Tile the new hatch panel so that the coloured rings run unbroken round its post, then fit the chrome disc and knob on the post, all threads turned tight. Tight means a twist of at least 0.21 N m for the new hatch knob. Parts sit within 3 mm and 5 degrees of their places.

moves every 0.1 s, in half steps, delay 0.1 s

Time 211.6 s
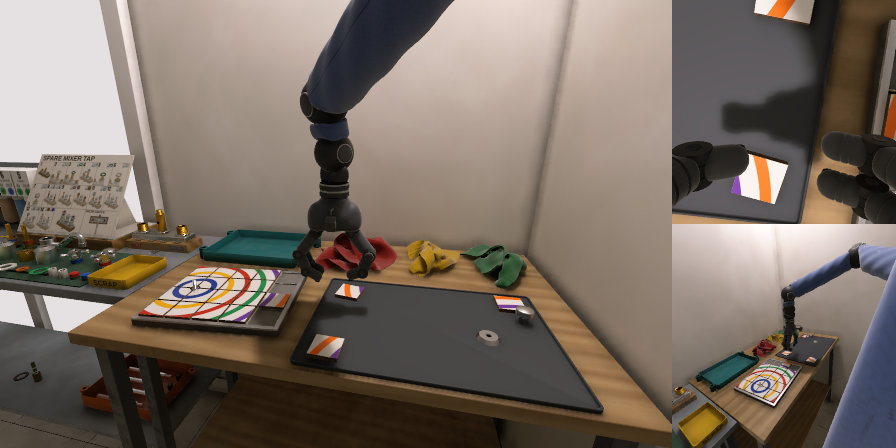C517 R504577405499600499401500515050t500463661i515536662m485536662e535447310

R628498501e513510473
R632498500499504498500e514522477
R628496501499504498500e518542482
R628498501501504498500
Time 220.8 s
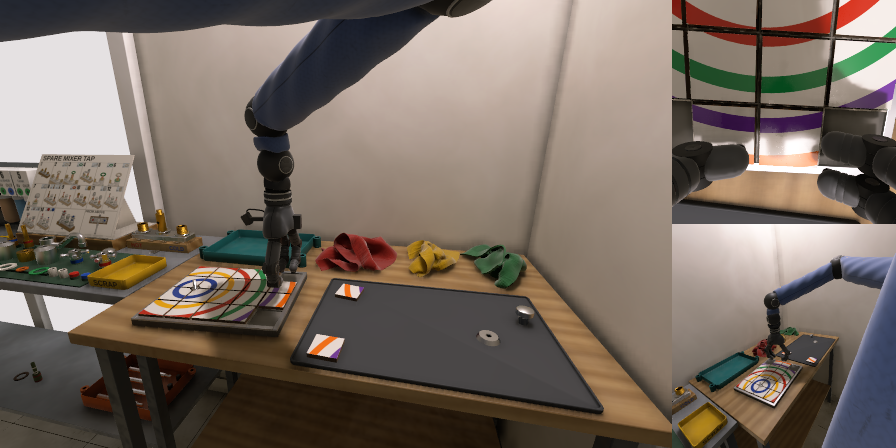C517 R467581416500600500514500599050t500463661i515536662m485536662e527456334

R540478425500506500500e539492421
R551488407498508501500e546500404
R557494397498508501500e549506391
R559504390498508501500e546512384
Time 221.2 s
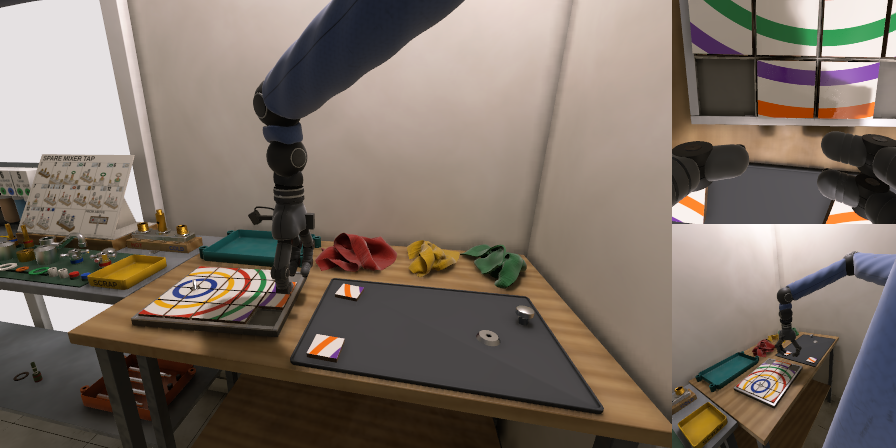C517 R478578397499600500519500598050t500463661i515536662m485536662e536455313

R559518390498508499500e542520385
R553528400498508499500e535528395
R546536417e529536410
R533536438500504500500e519534432
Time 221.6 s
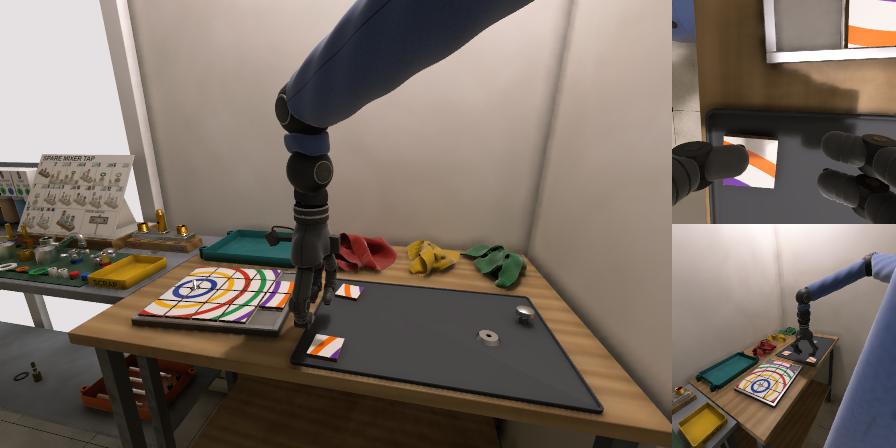C517 R490584376499600500524500597050t500463661i515536662m485536662e544460291

R521528460e510524457
R508516477
R500504492
hold
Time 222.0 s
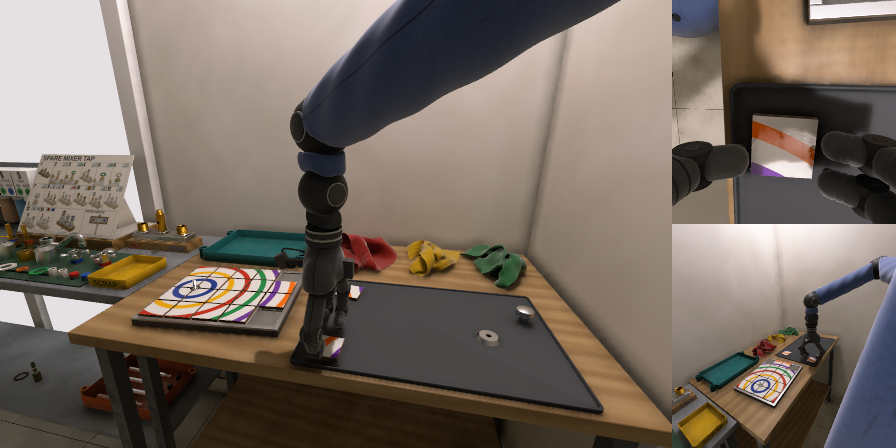C517 R493589370499600500525500597050t500463661i515536662m485536662e545463284

hold
R498506501
R498516501
R498518501
R498514501
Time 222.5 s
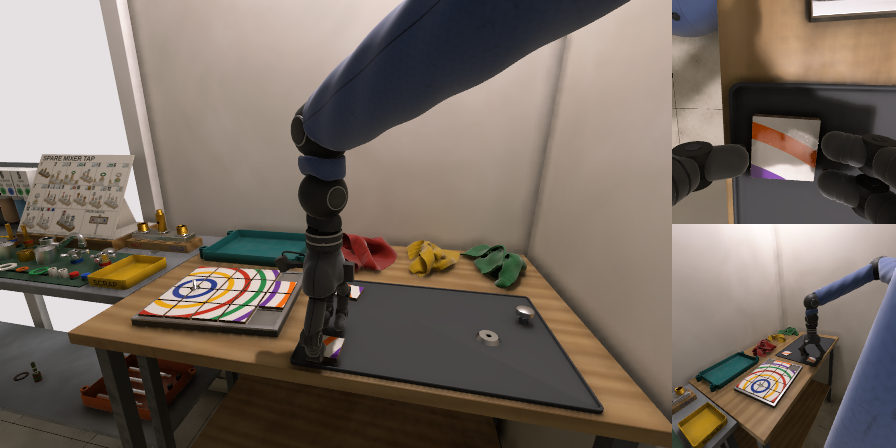C517 R493591370499600500525500597050t500463661i515536662m485536662e546465285

R498510499
R498506499
hold
hold
